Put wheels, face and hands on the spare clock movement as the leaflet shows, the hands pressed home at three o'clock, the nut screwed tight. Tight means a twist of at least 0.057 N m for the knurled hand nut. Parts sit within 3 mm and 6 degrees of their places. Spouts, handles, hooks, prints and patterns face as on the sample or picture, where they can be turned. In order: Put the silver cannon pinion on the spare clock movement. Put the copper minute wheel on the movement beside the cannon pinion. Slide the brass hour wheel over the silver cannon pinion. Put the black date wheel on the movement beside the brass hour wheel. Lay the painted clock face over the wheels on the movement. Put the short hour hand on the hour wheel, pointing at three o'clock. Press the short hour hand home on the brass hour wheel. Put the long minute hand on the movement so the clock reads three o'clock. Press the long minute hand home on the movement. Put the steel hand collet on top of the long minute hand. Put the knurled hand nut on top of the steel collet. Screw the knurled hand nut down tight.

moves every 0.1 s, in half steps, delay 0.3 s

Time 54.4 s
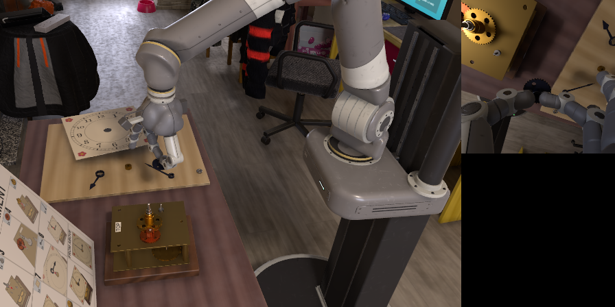C536 R468659459497600503439496579006t500483658i530595676m500512660r470595676e555539457

R505504466498496500500
R503506485
R499506494
hold
R500500500
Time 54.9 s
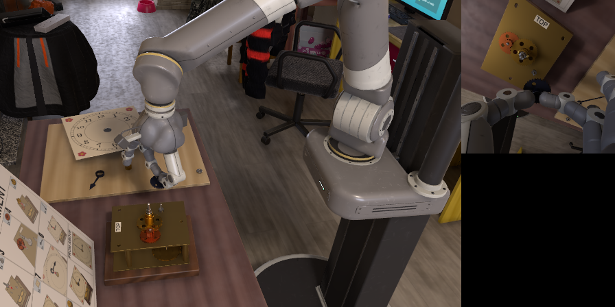C536 R470656440497600503436496576006t500483658i530595676m500512660r470595676e558540453

hold
hold
R500504500498502498500
R500510500495506495500
R498522500495508495500
R498534500495508495500
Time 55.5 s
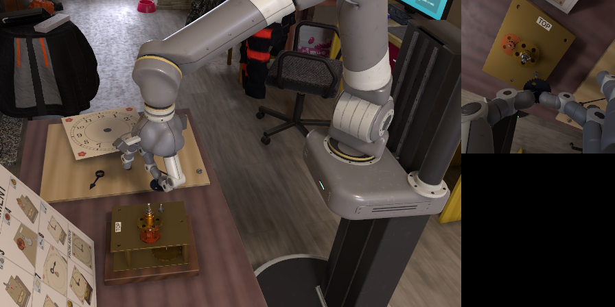C536 R470657439498600503435497576006t500483658i530595676m500512660r470595676e557540452

R500542500495506497500
R500544502
R502538500
R500530500
R500522502
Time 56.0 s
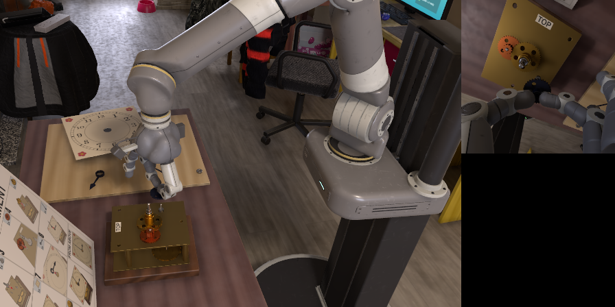C536 R470664439502600498440502580006t500483658i530595676m500512660r470595676e552543450

R502516502
R502516502
R502520500
R500516500
R500508500
